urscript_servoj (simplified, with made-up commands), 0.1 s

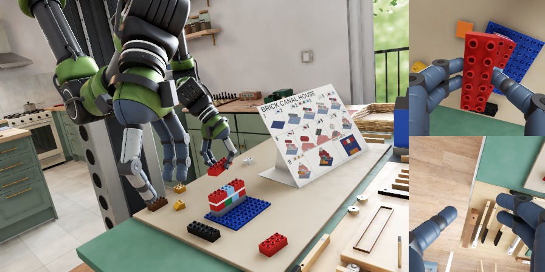R joints 4 21 95 -37 -97 -124, 600 -319 316, 0 0 -100, -33 94 0, 45, tips 0 -32 145, 12 30 146, -12 31 146. L joints -41 -22 115 -31 -71 -124, 322 82 147, -4 1 -100, 98 20 -4, 25, tips 0 22 144, 12 -20 147, -12 -21 146. Torso joints 813. Base. Camera 921 -531 467, -70 67 -25, 71 68 -17
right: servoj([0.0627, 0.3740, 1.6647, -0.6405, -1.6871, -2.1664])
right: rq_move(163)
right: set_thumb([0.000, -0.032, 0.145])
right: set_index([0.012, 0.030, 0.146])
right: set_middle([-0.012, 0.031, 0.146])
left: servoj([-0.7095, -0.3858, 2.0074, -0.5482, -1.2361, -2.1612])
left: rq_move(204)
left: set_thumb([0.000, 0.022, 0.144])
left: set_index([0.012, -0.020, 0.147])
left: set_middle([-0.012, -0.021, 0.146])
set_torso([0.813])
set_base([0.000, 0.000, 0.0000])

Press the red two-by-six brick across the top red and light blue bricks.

left: servoj([-0.6508, -0.3213, 1.8763, -0.4393, -1.0385, -2.3796])
left: rq_move(234)
left: set_thumb([0.000, -0.002, 0.135])
left: set_index([0.012, 0.001, 0.138])
left: set_middle([-0.012, -0.001, 0.138])
set_base([0.000, 0.000, -0.0002])
